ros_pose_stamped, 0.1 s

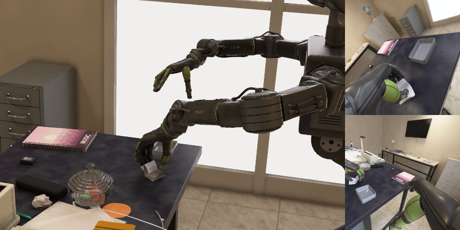R 531 -119 138, 0 55 -83, 88 40 27, 96, tips 15 -12 123, 21 106 124, 4 106 125, -13 107 122, -28 104 102. L 492 251 34, 3 0 -100, -86 51 -2, 32, tips 15 -33 124, 21 -80 125, 4 -80 125, -12 -81 122, -28 -83 109. Camera 130 1742 756, 20 -92 -35, -97 -23 4
right_pose: {position: {x: 0.5305, y: -0.1194, z: 0.1385}, orientation: {x: -0.487, y: -0.825, z: -0.248, w: 0.147}}
right_gripper: {position: 0.0960}
right_thumb: {thumb_x: 0.0150, thumb_y: -0.0120, thumb_z: 0.1231}
right_index: {index_x: 0.0211, index_y: 0.1056, index_z: 0.1242}
right_middle: {middle_x: 0.0040, middle_y: 0.1063, middle_z: 0.1253}
right_ring: {ring_x: -0.0125, ring_y: 0.1067, ring_z: 0.1216}
right_little: {little_x: -0.0281, little_y: 0.1044, little_z: 0.1022}
left_pose: {position: {x: 0.4915, y: 0.2506, z: 0.0337}, orientation: {x: -0.493, y: 0.870, z: -0.005, w: 0.014}}
left_gripper: {position: 0.0321}
left_thumb: {thumb_x: 0.0150, thumb_y: -0.0328, thumb_z: 0.1244}
left_index: {index_x: 0.0207, index_y: -0.0802, index_z: 0.1253}
left_middle: {middle_x: 0.0043, middle_y: -0.0798, middle_z: 0.1253}
left_ring: {ring_x: -0.0125, ring_y: -0.0811, ring_z: 0.1220}
left_little: {little_x: -0.0277, little_y: -0.0827, little_z: 0.1092}

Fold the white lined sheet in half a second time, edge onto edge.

right_pose: {position: {x: 0.5303, y: -0.1192, z: 0.1385}, orientation: {x: -0.487, y: -0.825, z: -0.248, w: 0.147}}
left_pose: {position: {x: 0.4948, y: 0.2501, z: 0.0335}, orientation: {x: -0.500, y: 0.866, z: 0.031, w: -0.011}}
left_gripper: {position: 0.0324}
left_thumb: {thumb_x: 0.0154, thumb_y: -0.0329, thumb_z: 0.1237}
left_middle: {middle_x: 0.0044, middle_y: -0.0799, middle_z: 0.1254}
left_ring: {ring_x: -0.0123, ring_y: -0.0807, ring_z: 0.1220}
left_little: {little_x: -0.0276, little_y: -0.0828, little_z: 0.1091}
